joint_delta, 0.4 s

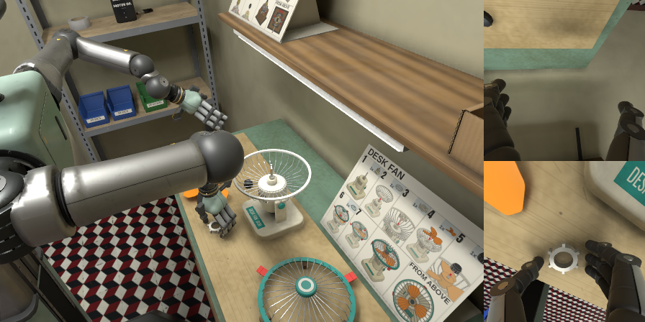R joints 87 0 -118 91 -61 -3 -124, 433 42 39, -1 1 -100, 58 -82 -1, 66, tips 0 -42 145, 23 41 147, 0 41 147, -23 41 147. L joints 111 80 -124 129 -40 -44 29, 572 377 255, 76 11 -64, -3 99 13, 126, tips 0 92 134, 23 -91 135, 0 -90 136, -23 -90 136. Torso joints 802. Base. Camera 310 -695 850, 24 75 -61, 92 -37 -10

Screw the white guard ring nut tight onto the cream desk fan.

R497499498498503497499489t500507500i500493500m500493500r500493500 L500500500500501500499500t500500500i500500500m500500500r500499499 B500500500
